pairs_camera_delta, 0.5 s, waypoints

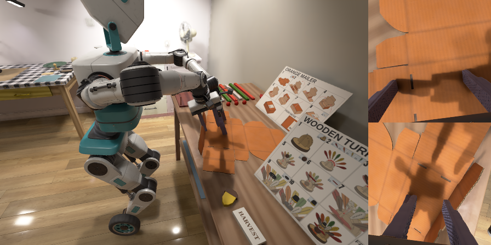R 128 15 831, 32 67 67, -93 35 9, 50. L 226 15 996, 37 80 47, -16 55 -82, 128. Base. Camera 585, 0 -83 -56

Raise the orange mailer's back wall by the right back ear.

R: position x=+44 y=+8 z=-24 rotation rx=-11.1 ry=-11.9 rz=-14.4 grip=-1 | L: position x=-3 y=+16 z=+12 rotation rx=+0.4 ry=-0.2 rz=+1.5 grip=+1 | base forward=+0 left=+0 turn_left=+0.0
